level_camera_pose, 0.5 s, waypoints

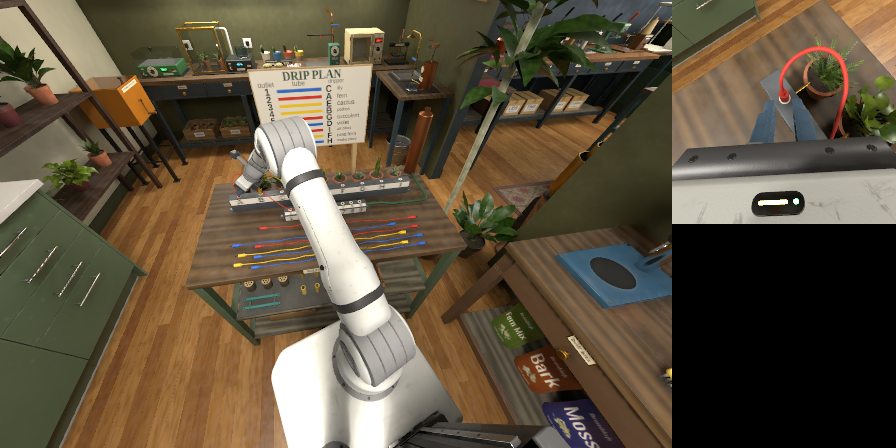R -389 603 709, -61 77 20, 34 2 94, 20. Base. Head -26 49. Camera 719, 0 75 66, 100 0 0
R403651427439577520534502594020 B500500500 E500500

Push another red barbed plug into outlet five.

R409632424443581511566538565020
